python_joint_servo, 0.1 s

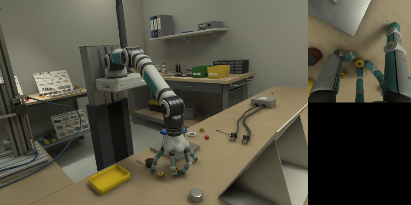R joints 21 80 42 0 58 10, 731 -260 15, 0 0 -100, 86 -51 0, 32, tips 0 -25 147, 99 -32 140, 14 19 147, -13 19 146, -89 -29 145. Torso joints 741. Camera 1165 -801 465, -68 70 -25, 73 68 -8
arm.servo_j([0.371, 1.399, 0.733, -0.001, 1.007, 0.168])
arm.gripper.move(0.032)
arm.move_thumb(0.000, -0.025, 0.147)
arm.move_index(0.099, -0.032, 0.140)
arm.move_middle(0.014, 0.019, 0.147)
arm.move_ring(-0.013, 0.019, 0.146)
arm.move_little(-0.089, -0.029, 0.145)
torso.move(0.741)

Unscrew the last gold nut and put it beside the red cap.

arm.servo_j([0.371, 1.359, 0.769, -0.001, 1.012, 0.172])
arm.move_thumb(0.000, -0.026, 0.147)
arm.move_index(0.102, -0.033, 0.138)
arm.move_little(-0.093, -0.031, 0.142)
